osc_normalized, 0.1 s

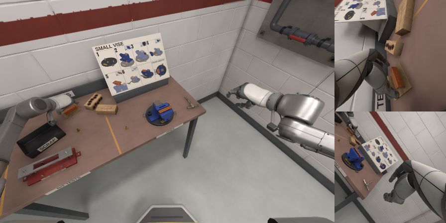R 565 -299 223, 54 13 -83, 57 68 47, 23, tips 14 23 134, 17 79 135, 7 47 80, -11 43 71. L 680 574 51, 36 44 -82, -80 60 -3, 58, tips 10 1 134, 16 -100 135, 7 -47 80, -11 -44 71. Base. Camera 131 0 661, 65 -1 -76, -1 -100 0

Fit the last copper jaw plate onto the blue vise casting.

[0.000, 0.000, 0.000, 0.000, 0.000, 0.000, 0.56, 0.000, 0.000, 0.000, 0.000, 0.000, 0.000, 0.000, 0.000, 0.000, 0.000, 0.000, 0.000, 0.004, 0.007, -0.023, 0.000, 0.000, 0.000, -0.11, -0.002, -0.016, 0.003, 0.000, 0.026, 0.003, 0.000, 0.000, 0.000, 0.000, 0.000, 0.000, 0.000, 0.000, 0.000]
